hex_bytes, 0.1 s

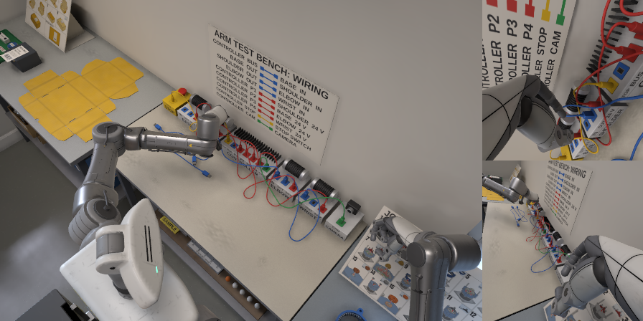R 357 936 434, -34 94 -2, -8 0 100, 10, tips 17 32 122, 18 70 124, 6 47 80, -11 43 71. L -122 1110 1044, -46 75 47, -67 5 -74, 12, tips 15 -31 134, 16 -71 136, 7 -47 80, -11 -43 71. Base. Camera 2058, 0 79 61, 100 0 0

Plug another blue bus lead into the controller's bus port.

800800800800800800E6A80080080080080080080080080080080080080A8757E27EC8DF7F8E1D800800800800800800800800800800800800800800800
